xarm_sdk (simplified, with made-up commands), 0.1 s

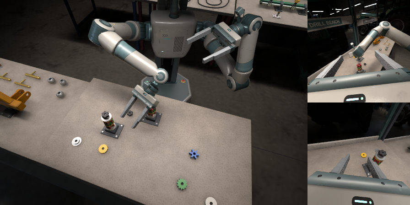R 746 -264 185, 58 -60 -56, -72 -70 0, 71. L 527 51 420, 34 -90 -26, -93 -36 1, 128. Base. Camera 1107 -151 872, -56 1 -83, 2 100 0
right.set_servo_cartesian([745.7, -264.0, 184.9, 179.6, -56.2, -45.4])
right.set_gripper_position(472)
left.set_servo_cartesian([526.8, 50.7, 420.1, 176.9, -74.9, -65.9])
left.set_gripper_position(850)
base.move(0.0, 0.0, 0.0)

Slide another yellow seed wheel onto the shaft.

right.set_servo_cartesian([790.9, -305.3, 153.9, 179.6, -56.7, -55.9])
left.set_servo_cartesian([526.6, 50.6, 420.3, 177.2, -74.9, -66.2])
base.move(0.0, -0.1, 0.0)
